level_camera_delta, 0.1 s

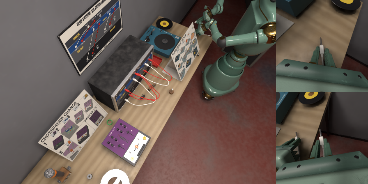R 609 1233 1450, -68 73 7, 10 0 100, 13. L 548 1282 1329, -67 73 15, 23 1 97, 18. Base. Camera 1298, 0 89 46, 100 0 0

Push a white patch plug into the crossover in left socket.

R500500500500500500487 L500501500500500500482 B500500500
